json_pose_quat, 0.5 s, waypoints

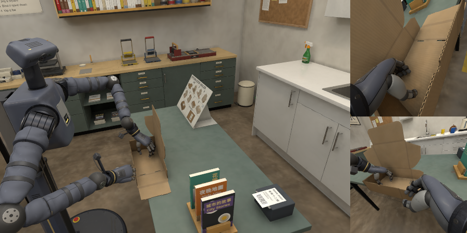R 349 -179 909, 4 73 -68, 99 3 10, 14, tips 15 31 125, 21 60 126, 4 60 125, -12 61 122, -27 63 109. L 475 48 817, 0 0 -100, -79 61 0, 52, tips 15 -13 125, 21 -78 125, 4 -81 125, -12 -82 122, -28 -84 109. Base. Camera 390 -1094 1664, 22 86 -47, 96 -27 -6
{"right": {"position": [0.349, -0.179, 0.909], "rotation": [0.254, -0.623, -0.672, -0.308], "gripper": 0.014, "thumb": [0.015, 0.031, 0.125], "index": [0.021, 0.060, 0.126], "middle": [0.004, 0.060, 0.125], "ring": [-0.012, 0.061, 0.122], "little": [-0.027, 0.063, 0.109]}, "left": {"position": [0.475, 0.048, 0.817], "rotation": [0.000, -0.441, 0.898, 0.002], "gripper": 0.052, "thumb": [0.015, -0.013, 0.125], "index": [0.021, -0.078, 0.125], "middle": [0.004, -0.081, 0.125], "ring": [-0.012, -0.082, 0.122], "little": [-0.028, -0.084, 0.109]}, "base": [0.000, 0.000, 0.000]}

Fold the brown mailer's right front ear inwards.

{"right": {"position": [0.348, -0.173, 0.855], "rotation": [0.251, -0.638, -0.648, -0.331], "gripper": 0.000, "thumb": [0.015, 0.041, 0.125], "index": [0.021, 0.051, 0.126], "middle": [0.004, 0.051, 0.126], "ring": [-0.012, 0.051, 0.122], "little": [-0.027, 0.054, 0.109]}, "left": {"position": [0.473, 0.052, 0.803], "rotation": [0.000, -0.445, 0.895, 0.006], "gripper": 0.062, "thumb": [0.015, -0.010, 0.124], "index": [0.022, -0.090, 0.126], "middle": [0.004, -0.084, 0.126]}, "base": [0.000, 0.000, -0.001]}
